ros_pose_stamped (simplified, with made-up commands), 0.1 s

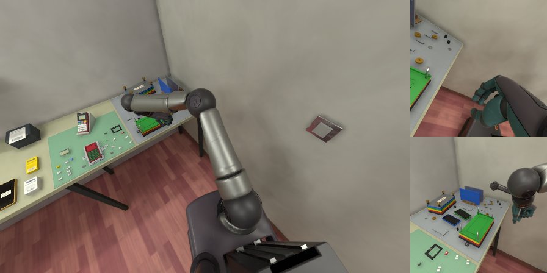R 607 202 1000, 0 0 -100, 18 -98 0, 13, tips 15 33 124, 24 60 125, 6 60 125, -10 40 66, -21 39 59. Base. Camera 15 134 1599, 58 -17 -80, -28 -96 0
pose: {position: {x: 0.6074, y: 0.2025, z: 1.0002}, orientation: {x: -0.996, y: -0.092, z: 0.002, w: 0.000}}
gripper: {position: 0.0125}
thumb: {thumb_x: 0.0148, thumb_y: 0.0327, thumb_z: 0.1243}
index: {index_x: 0.0241, index_y: 0.0603, index_z: 0.1251}
middle: {middle_x: 0.0061, middle_y: 0.0603, middle_z: 0.1252}
ring: {ring_x: -0.0098, ring_y: 0.0404, ring_z: 0.0657}
little: {little_x: -0.0210, little_y: 0.0392, little_z: 0.0593}
base: {forward: 0.0000, left: 0.0000, turn_left: 0.000}

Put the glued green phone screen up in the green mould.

pose: {position: {x: 0.6064, y: 0.2023, z: 1.0009}, orientation: {x: -0.996, y: -0.092, z: 0.002, w: 0.000}}
gripper: {position: 0.0127}
thumb: {thumb_x: 0.0147, thumb_y: 0.0321, thumb_z: 0.1240}
index: {index_x: 0.0241, index_y: 0.0607, index_z: 0.1253}
middle: {middle_x: 0.0061, middle_y: 0.0602, middle_z: 0.1252}
ring: {ring_x: -0.0099, ring_y: 0.0403, ring_z: 0.0656}
little: {little_x: -0.0211, little_y: 0.0394, little_z: 0.0593}
base: {forward: 0.0026, left: 0.0005, turn_left: 0.000}
